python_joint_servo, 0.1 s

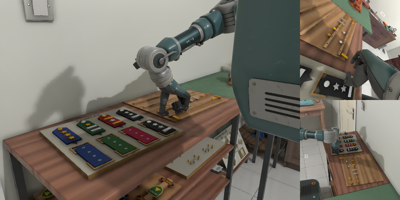R joints 98 32 -116 112 -94 101 -3, 436 -139 891, 0 6 -100, -13 -99 -6, 17, tips 17 24 106, 17 69 108, 6 44 74, -10 40 66, -22 39 59. Torso joints 683. Base. Camera -37 399 1175, 70 -65 -30, -68 -73 -1
arm.servo_j([1.708, 0.557, -2.019, 1.962, -1.639, 1.768, -0.055])
arm.gripper.move(0.017)
arm.move_thumb(0.017, 0.024, 0.106)
arm.move_index(0.017, 0.069, 0.108)
arm.move_middle(0.006, 0.044, 0.074)
arm.move_ring(-0.010, 0.040, 0.066)
arm.move_little(-0.022, 0.039, 0.059)
torso.move(0.683)
base.move(0.000, 0.000, 0.000)

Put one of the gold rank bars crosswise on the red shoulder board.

arm.servo_j([1.705, 0.610, -2.056, 1.903, -1.668, 1.778, -0.113])
arm.gripper.move(0.018)
arm.move_index(0.016, 0.069, 0.107)
arm.move_middle(0.006, 0.044, 0.075)
arm.move_ring(-0.010, 0.041, 0.066)
arm.move_little(-0.021, 0.040, 0.059)
